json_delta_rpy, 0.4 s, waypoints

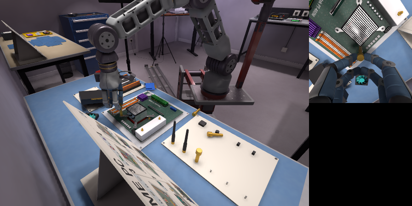R 670 -531 77, 1 -1 -100, 100 -2 1, 11, tips 19 -13 146, 18 14 147, -18 6 143, -18 -6 143. Base. Camera 1159 -365 439, -81 -1 -59, -1 100 -1

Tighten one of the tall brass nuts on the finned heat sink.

{"arm": {"position": {"x": -13.7, "y": 6.9, "z": -0.2}, "rotation": {"roll": 0.8, "pitch": 0.1, "yaw": -51.3}, "grip": 0.00, "thumb": {"thumb_x": -0.3, "thumb_y": 11.2, "thumb_z": -5.5}, "index": {"index_x": 0.0, "index_y": -18.4, "index_z": -8.4}, "middle": {"middle_x": 0.0, "middle_y": -9.1, "middle_z": -4.6}, "ring": {"ring_x": 0.0, "ring_y": 9.4, "ring_z": -4.6}}}
